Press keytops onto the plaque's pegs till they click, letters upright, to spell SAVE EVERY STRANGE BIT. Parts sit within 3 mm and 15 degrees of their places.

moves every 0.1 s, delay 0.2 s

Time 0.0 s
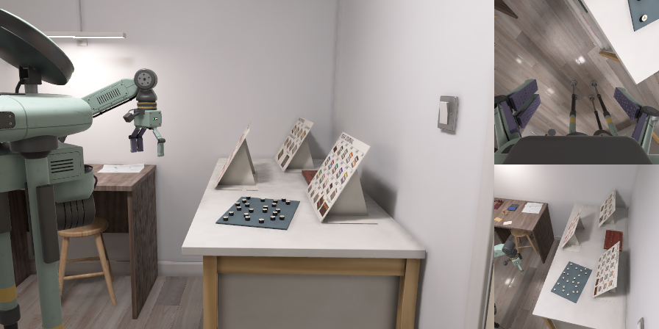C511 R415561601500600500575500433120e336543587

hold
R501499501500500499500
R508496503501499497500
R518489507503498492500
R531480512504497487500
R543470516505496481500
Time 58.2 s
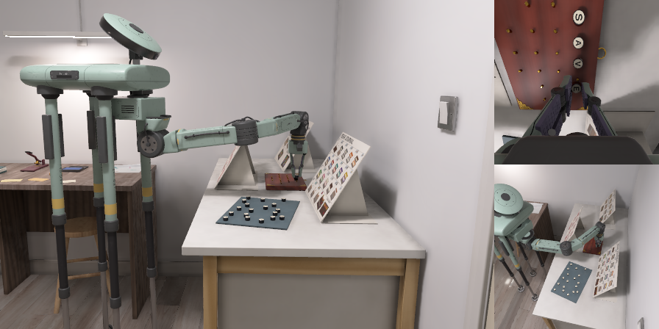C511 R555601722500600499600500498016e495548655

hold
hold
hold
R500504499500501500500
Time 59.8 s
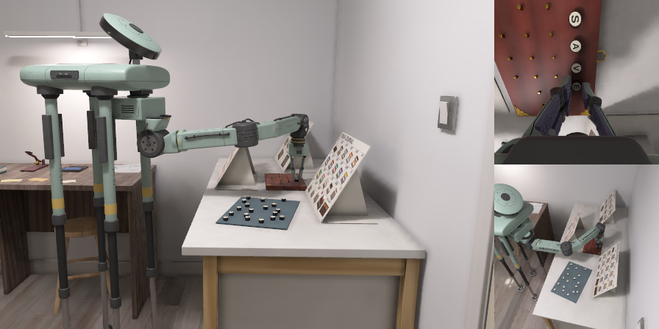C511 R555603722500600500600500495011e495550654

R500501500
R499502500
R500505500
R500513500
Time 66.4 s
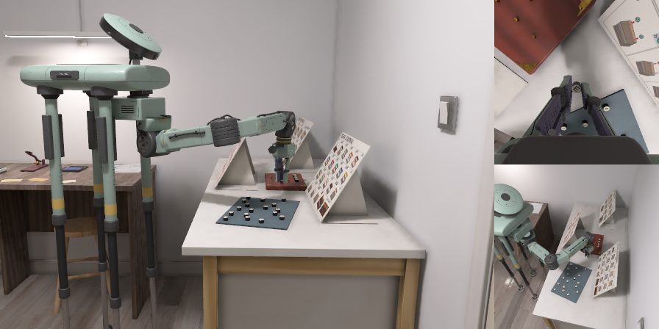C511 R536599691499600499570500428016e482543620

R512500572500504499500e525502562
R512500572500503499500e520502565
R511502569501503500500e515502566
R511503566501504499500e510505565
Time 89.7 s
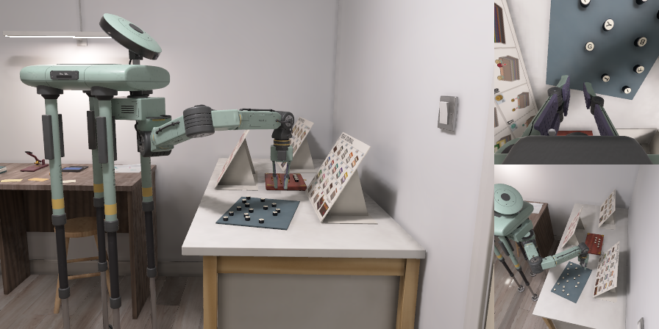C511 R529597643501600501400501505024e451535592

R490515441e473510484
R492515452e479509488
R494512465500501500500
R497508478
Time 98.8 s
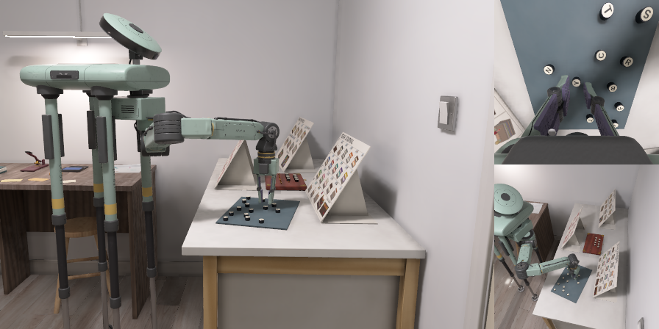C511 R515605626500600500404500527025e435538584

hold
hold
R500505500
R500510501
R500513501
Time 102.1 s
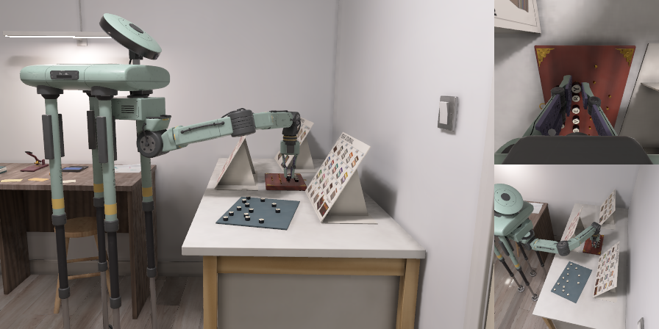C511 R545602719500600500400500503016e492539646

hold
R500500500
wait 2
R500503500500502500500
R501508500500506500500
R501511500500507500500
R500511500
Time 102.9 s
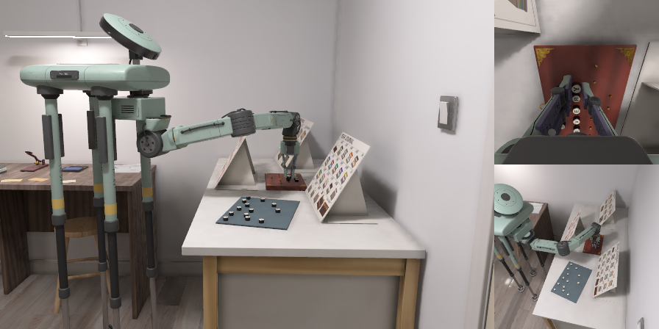C511 R546604719500600500400500508016e492540646

R500508500500501500510
R500503500500500500505
R500497500
R500491500
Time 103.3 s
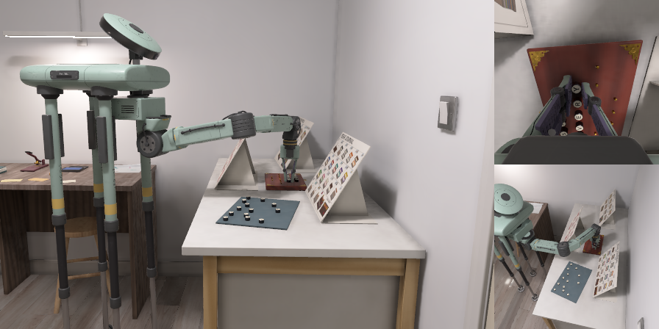C511 R546606719500600500400500510021e492541646

R500490500500500500487
R500493500
R500498500
R500501500
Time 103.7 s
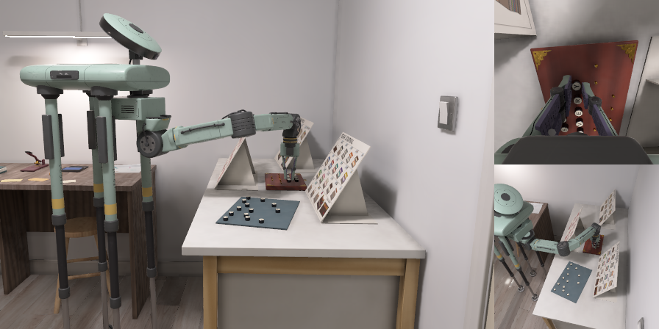C511 R545603719500600500400500510011e492540646

R500502500
R500502500
R500508500
R500517500
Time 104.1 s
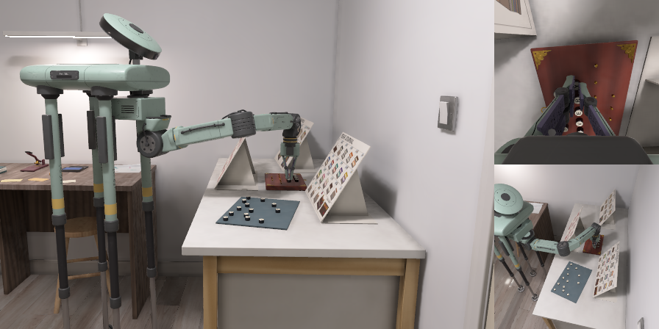C511 R546604719500600500400500510007e492540646

R500519500
hold
hold
R500504499
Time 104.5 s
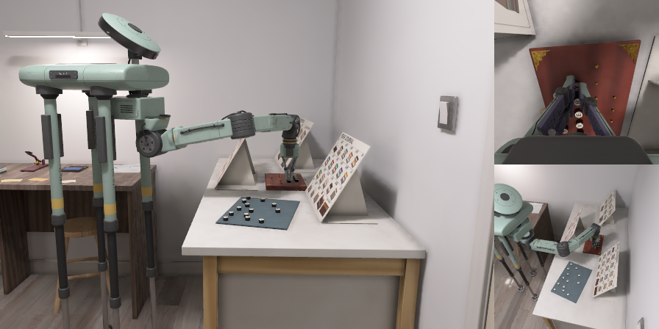C511 R545605719501600500401501510007e492542646

R499491498
R496483491500498501500e495489491
R490479482501495500518e492486481
R483485467500490500500e486488464
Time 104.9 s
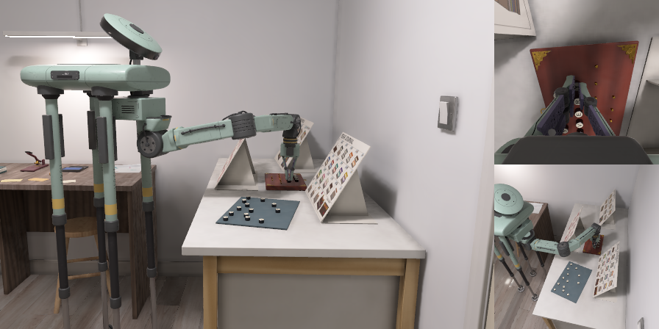C511 R545602717500600500400500509007e492540645

R476492455500486500500e481493452
R471496444500484500500e474495443
R468498440500483501500e468498441
R466500435500481501500e462501440
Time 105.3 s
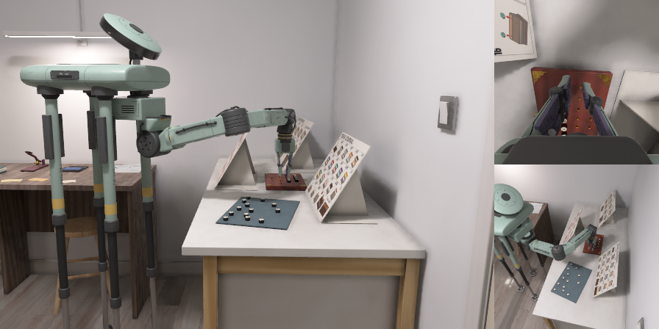C511 R535597700501600500400501491025e484536626

R466500436500481501500e457503443
R467500437500481501500e453503448
R467500437499481501500
R466500435499481501500
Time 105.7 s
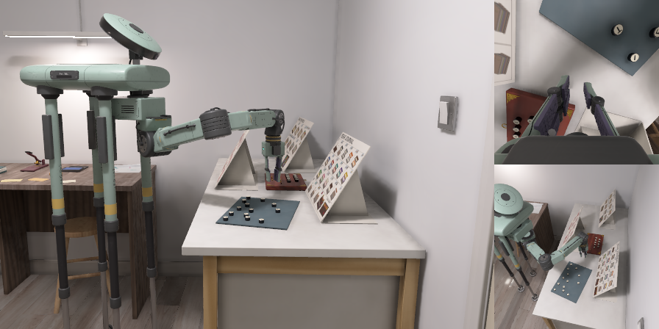C511 R521597674501600501406501465025e465537602

R466501436500482501500e443511461
R467501436500482501500e439509466
R466501435499481501500
R466503435499481501500
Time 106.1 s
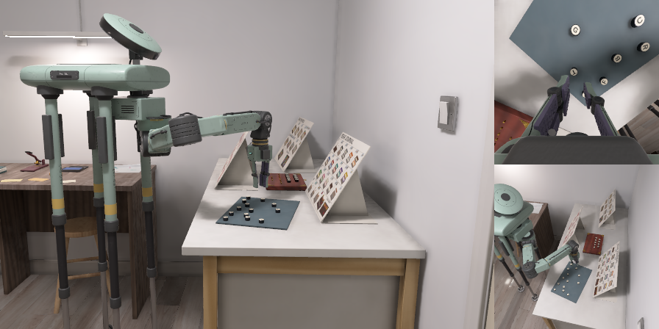C511 R504597644501600501421501438025e440541585

R467507438500482501500e438518482
R469512441499483501500e440518487
R472515446499484500500e447518493
R477515456499487501500e458517496
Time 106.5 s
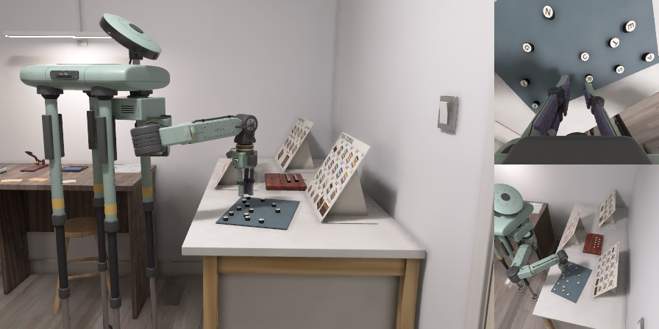C511 R492600622500600500437501422025e414548577

R483512468500491501500e471512499
R491508481499494500500e483506500
R496505491499497500500e491501500
R498502497e497500500
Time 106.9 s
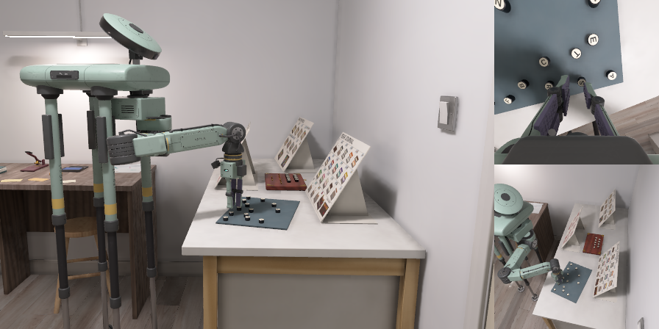C511 R484605607500600500451500413025e400554576

hold
hold
R501500500
hold
hold
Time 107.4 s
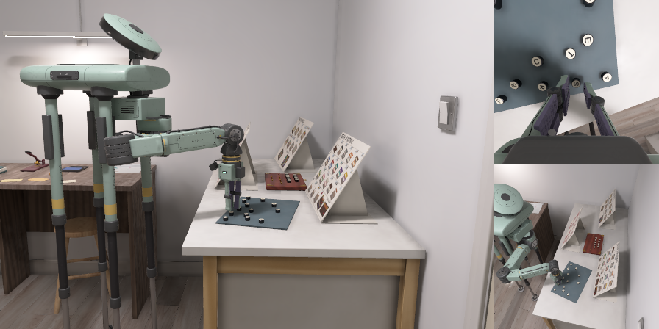C511 R484605607500600500451500413025e399554577

hold
R500505500
R500510500
R500512500
R499511500500501500489
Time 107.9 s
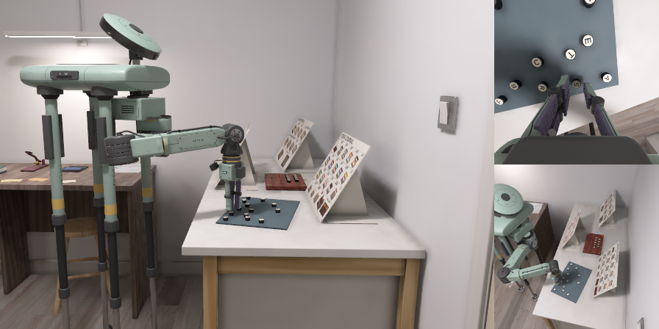C511 R484608607500600500451500413025e399555576

hold
R500502500
hold
R500499500500500500492
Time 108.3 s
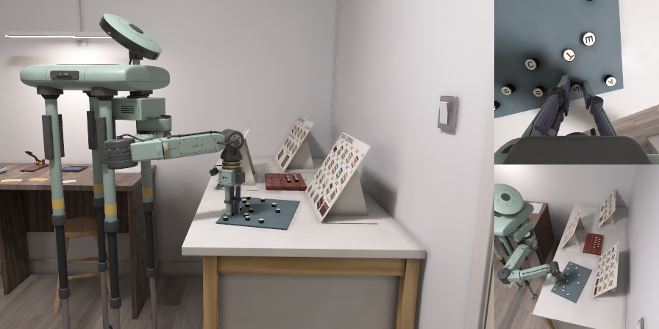C511 R484610607500600500450500414017e399557576

R500493500500500500492
R501485502500500500492
R506480508500501500500
R513479516500503500500e521483501
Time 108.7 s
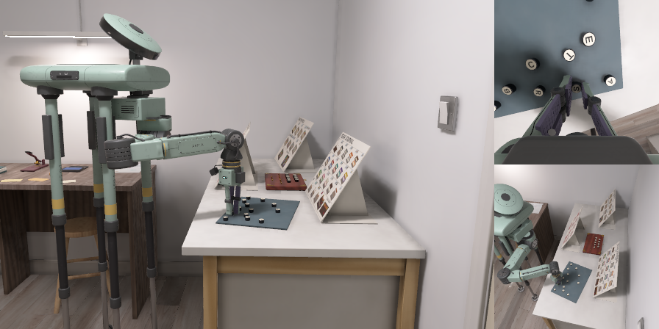C511 R484607607500600500450500414016e399555576

R522481529500507500500e535481502
R530486541500509500500e548484504
R535492550500511500500e558488508
R537496556501512500500e562488513
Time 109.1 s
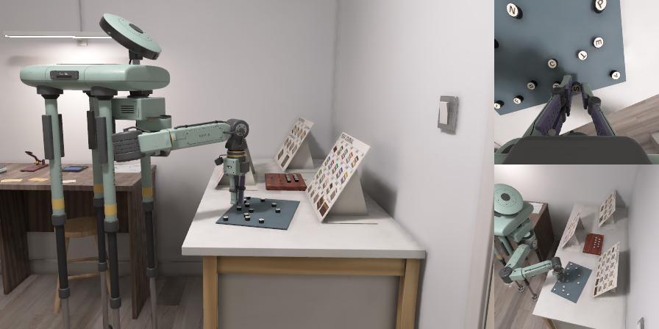C511 R491600615500600499444499417016e413549577

R536499558501513500500e562489518
R534500559500513499500e559489522
R533500561500513499500e558490527
R531500561500512499500e556493531
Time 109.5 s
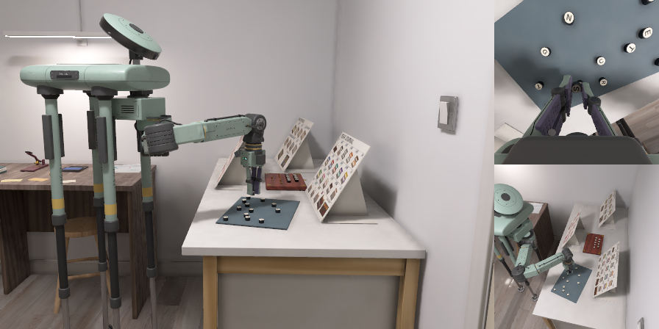C511 R506599638499600500430499428016e439543584

R529500563501513499500e554493536
R526500563501513499500e550494539
R523500561500513499500e545495541
R522500564500513499500e544496546
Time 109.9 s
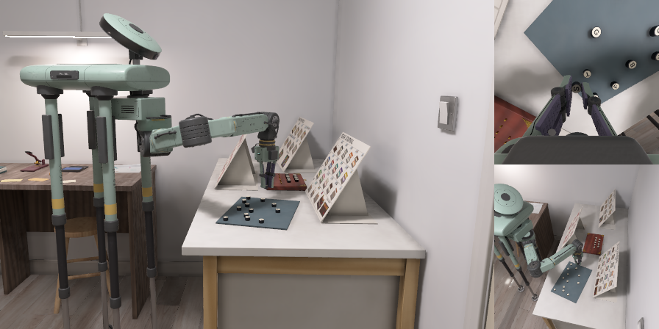C511 R519599664499600499418499443016e463540599

R521501565501513499500e540497549
R519500564501512499500e535497551
R516500566501512499500e532498554
R514500567500513499500e528499556
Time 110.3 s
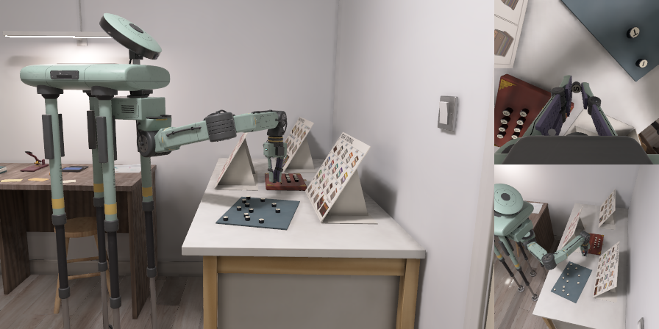C511 R529599691499600500409499459016e480538619

R512501565500513499500e523501556
R510500566501513500500e520503560
R508501569501513500500e515503562
R506502568500512499500e510503563
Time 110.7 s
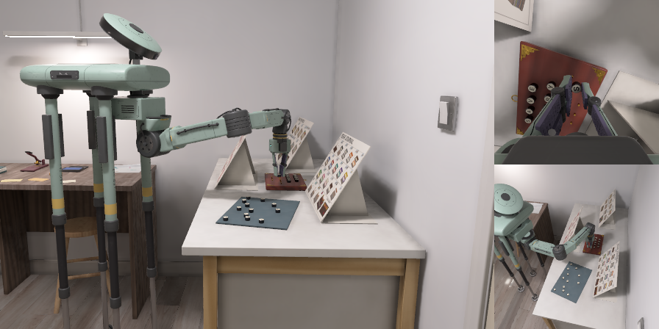C511 R535599719500600499403499476016e491539644

R504503566500512499500e506505563
R502505560501511499500e502507557
R501507547501509499500e499507545
R501506534500506499500
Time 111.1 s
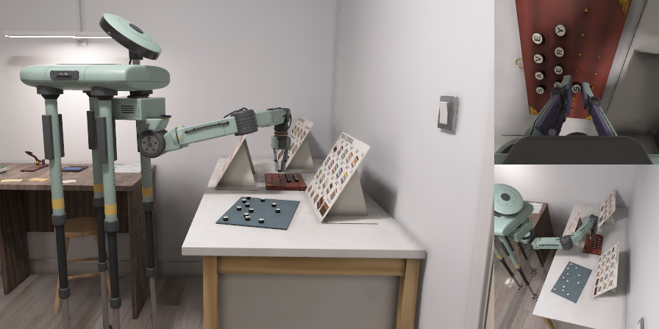C511 R537599747499600499400499494016e495541671

R501504519500504499500
R501503509
hold
hold
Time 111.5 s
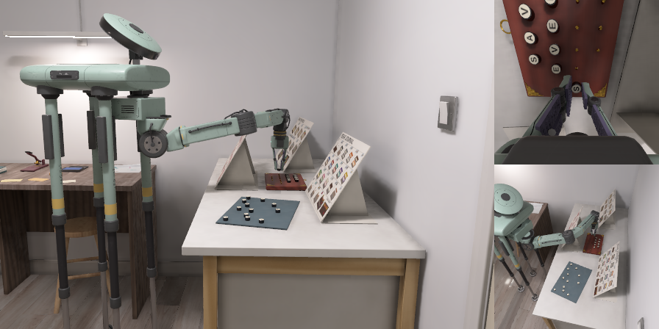C511 R537601760500600499400500502016e494543681

R500500500
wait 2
R499505500
R499509500500501500500
R500510500
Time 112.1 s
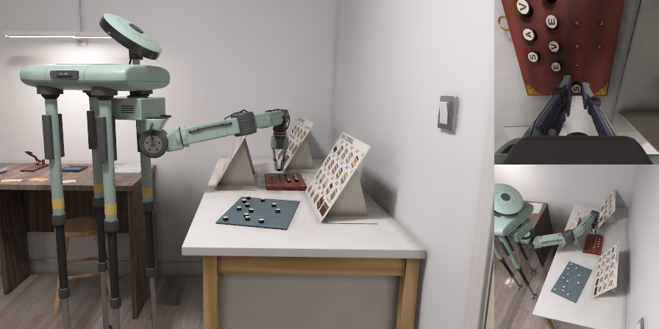C511 R537602760500600500400500502016e494543681

R500509500
R500506500
R500504499500500500510
R500501500500500500505
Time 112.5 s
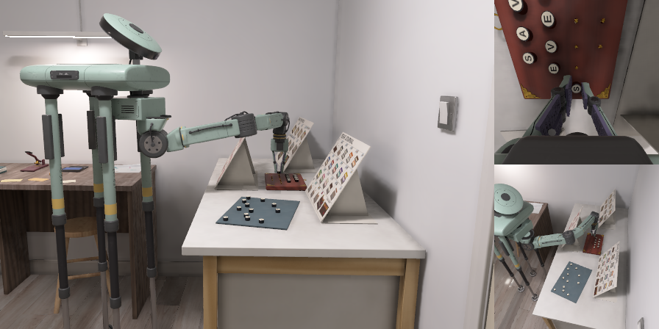C511 R537606760500600500400500503016e494545681

R500499500
R500494500
R500490500500500500487
R500492500
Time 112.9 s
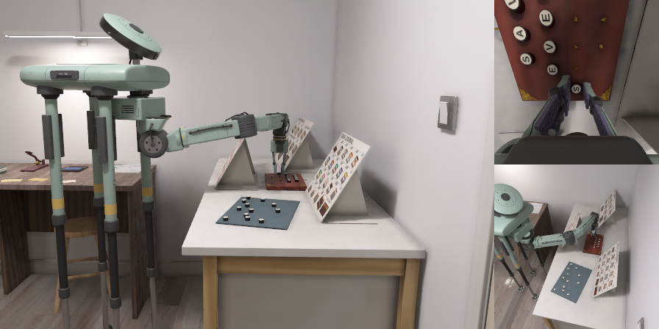C511 R537605760500600500400500503021e494545681

R500496500
R500500500
R500501500
R500502500
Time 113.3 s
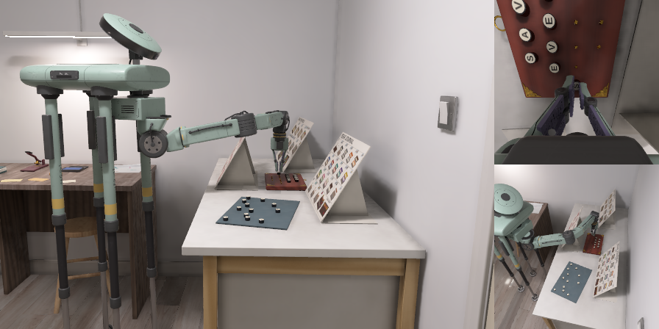C511 R537603760500600500400500503007e494544681

R500504500
R500513500e500503498
R500519500e501506499
R500518500
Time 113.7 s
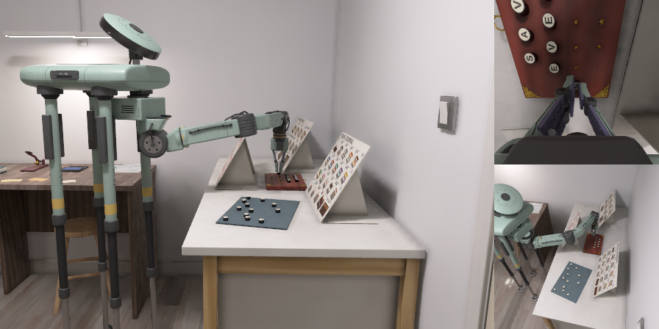C511 R537604760500600500400500503007e494544681

R500518500
hold
hold
R500504500
R501490498500499501500
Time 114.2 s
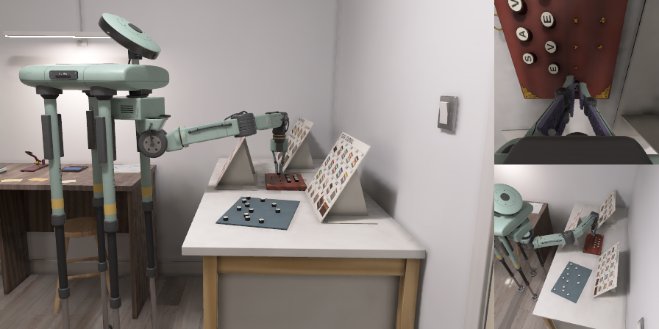C511 R537605760501600500400501503007e494544681

R503483491500495501500
R504480481500488500518
R508486466500478500500e502490471
R511492453500470501500e501493457
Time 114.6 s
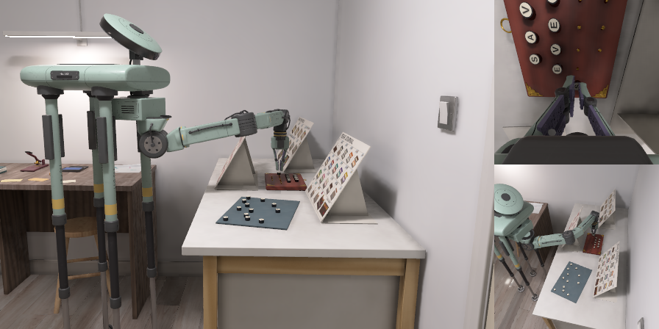C511 R538599756500600500400500495008e494542677

R511496442500464501500e501499449
R509498438500460500500e498501445
R506500436500458500500e494501443
R502501436499457500500e491502445
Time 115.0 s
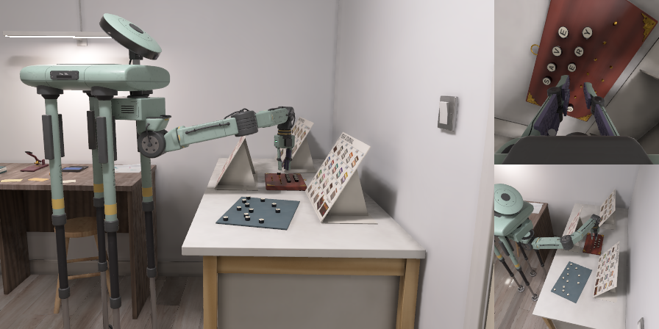C511 R542597734500600500415500448025e494541657

R497500438499458500500e487502446
R493500437499457501500e484506446
R489500439500458501500e480507447
R486501440500457501500e477504450
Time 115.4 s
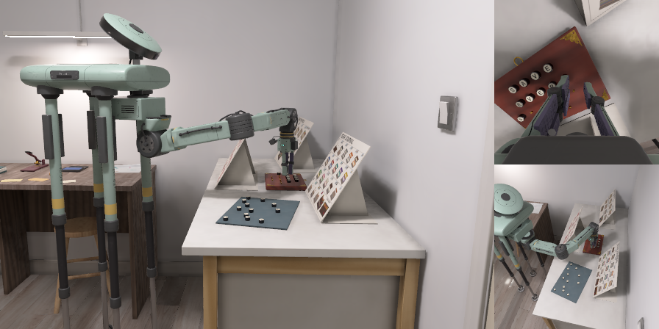C511 R541597707501600500461500408025e488542633

R482501440499457500500
R478501442499457500500
R474504442499457501500e465511452
R472507444499458501500e462512455
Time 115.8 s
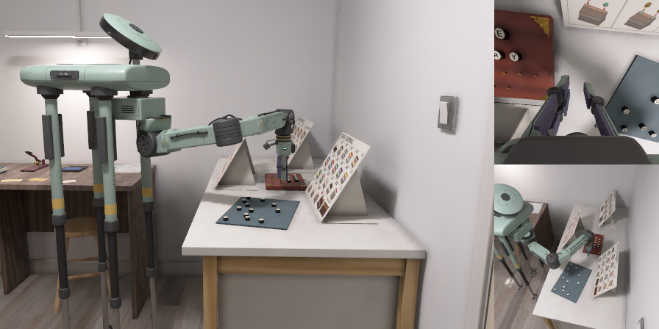C511 R533597682501600500522500402025e476545611

R469512448499461501500e460513459
R469514453500464501500e460515464
R474514463500471501500e465512472
R480512472500478501500
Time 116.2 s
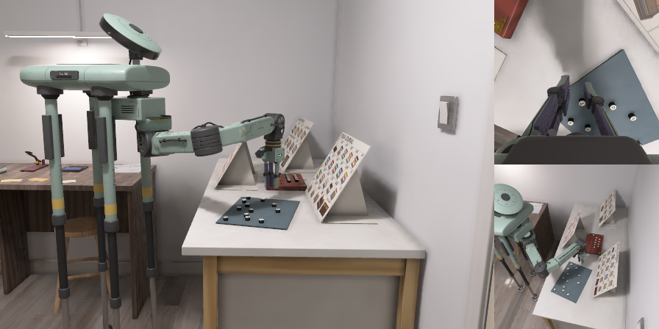C511 R520602660501600500571500430025e459551594

R487509485499487501500
R494505493499494501500
R498502498
R500501499500500500500
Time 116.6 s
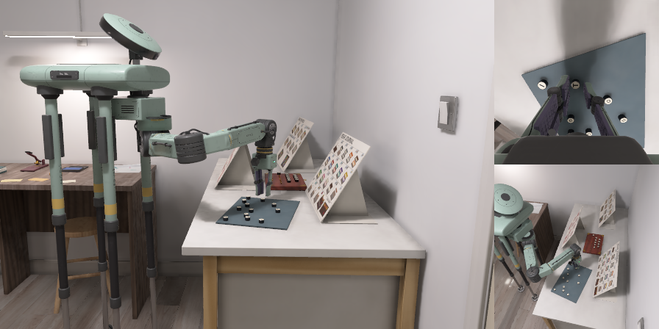C511 R514605652500600500585500447025e451554588

R500500500
hold
hold
R500505500
R499510500
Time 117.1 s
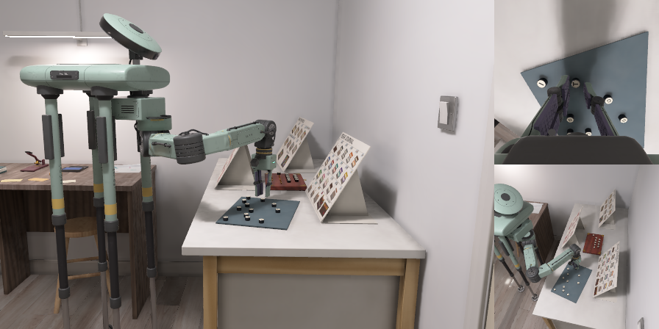C511 R514605652500600500585500447025e451554588

R499513500
R499511500500500500489
R500507500
R500502500
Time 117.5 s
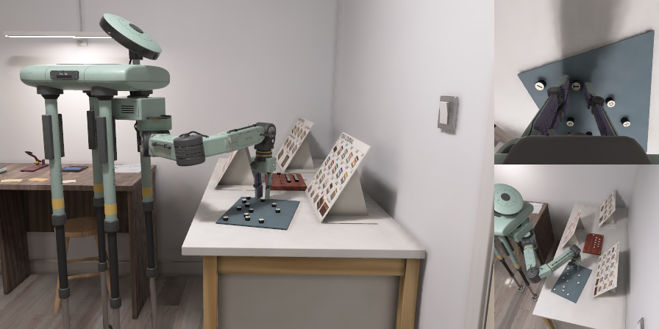C511 R513609652500600500585500447025e450556587

hold
hold
hold
R500499500500499500492
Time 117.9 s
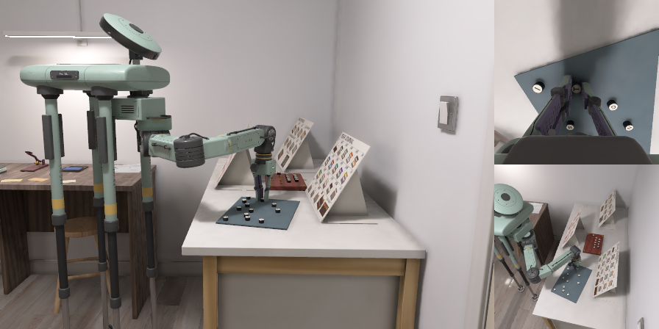C511 R513610652500600500585500447017e450557587

R500492500500499500492
R501485501500501500492
R507480507500507500500
R514479516500514500500e518482513
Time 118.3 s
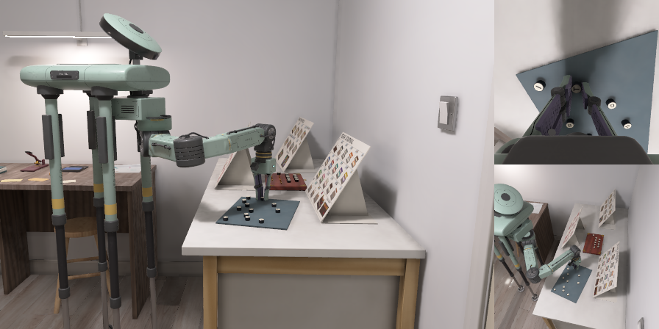C511 R513607652500600500585500448016e451555588

R524482529500524500500
R531486541500533500500
R535492551500541500500
R535496556500546500500e544486547
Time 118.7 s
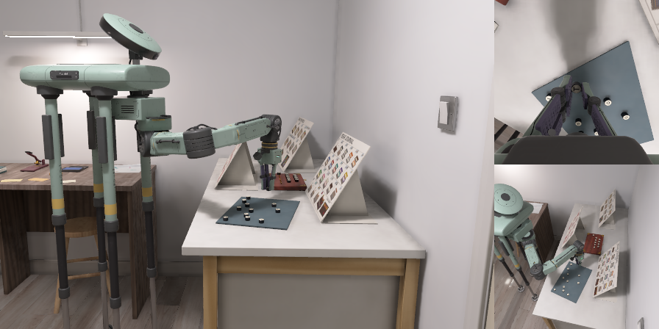C511 R523600663499600500564500423016e463549597

R530499559500547499500e539488548
R527500562500549499500e536491551
R522501564500549499500e532493553
R517501564500549499500e527493554
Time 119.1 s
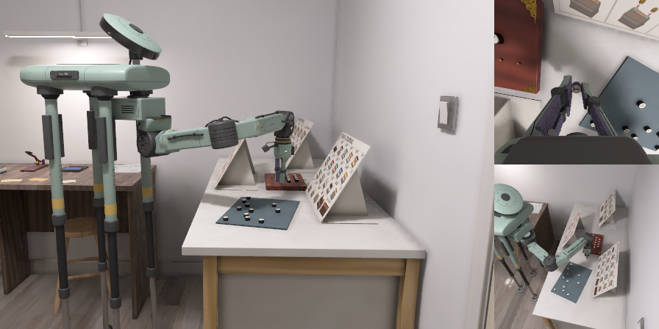C511 R536599687499600500502500400016e480544617

R511500564500548499500e522494553
R507500566500549499500e518495554
R502501568500549499500e515496556
R497502568500549499500e511497557
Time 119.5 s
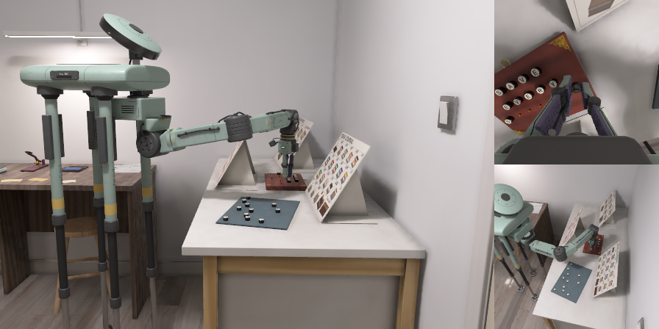C511 R542599714499600500437499422016e491542640

R492504563500545499500e507498553
R490505559501541499500e504500549
R490506547501532499500
R491506535500524500500
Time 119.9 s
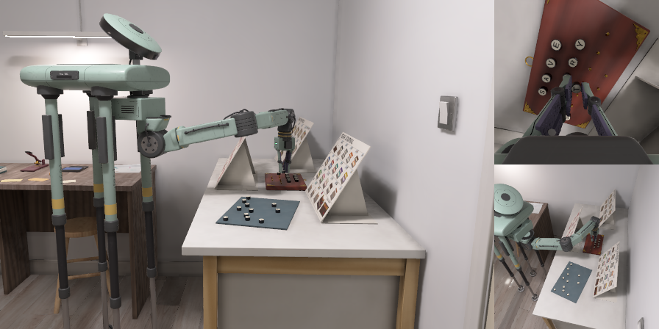C511 R540600741499600500403499477016e495541663

R494505521500515500500
R497502510501507500500
R499501503501503499500
hold
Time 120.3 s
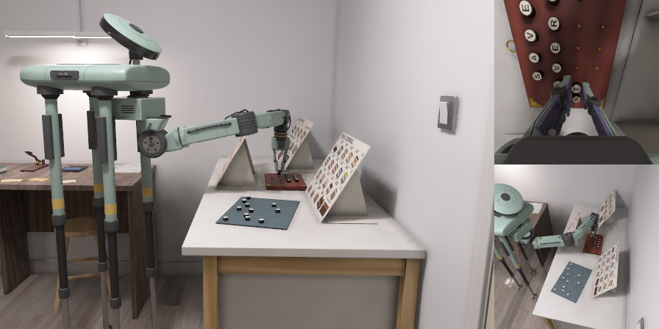C511 R537602752500600500400500502016e495542672

hold
hold
hold
R500505500
R500510500500499501500
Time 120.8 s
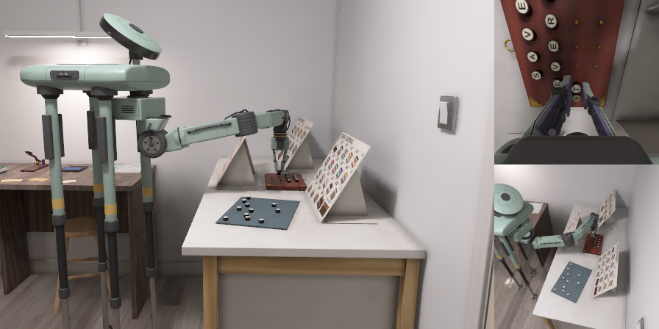C511 R537602752500600500400500502016e495542672

R500513499
R500510500500499500510
R499505500500500499505
R500500500
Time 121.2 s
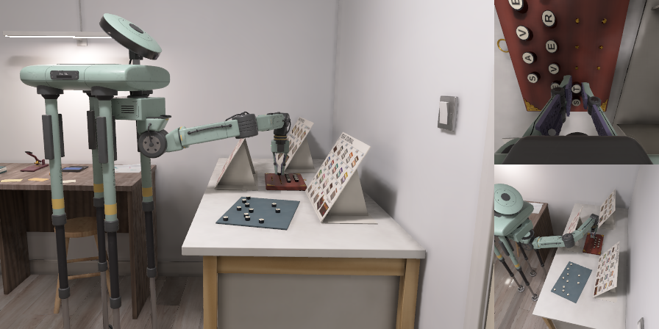C511 R537606752499600500400499501017e495544672

R501494500
R500490500500500500487
R499491500
Re499494501
